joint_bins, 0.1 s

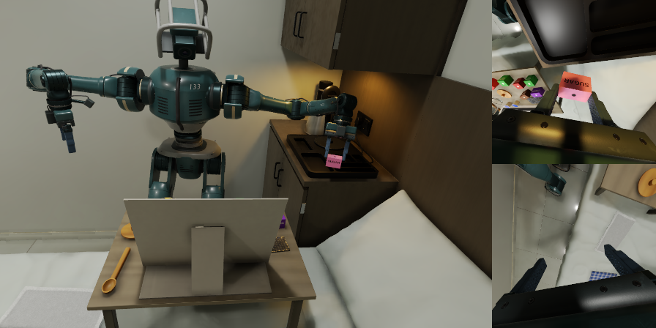R joints 114 75 -98 120 -77 100 -82, 361 -328 1056, 0 0 -100, 79 61 0, 110. L joints 118 123 -93 98 -87 96 141, 233 620 1020, 37 -11 -92, 27 96 -1, 54. Torso joints 397. Base. Camera 1296 263 1494, -89 1 -45, -2 100 7

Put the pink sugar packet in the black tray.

129 128 128 127 129 129 128 255 126 127 134 114 123 127 129 125 127 128 128 128
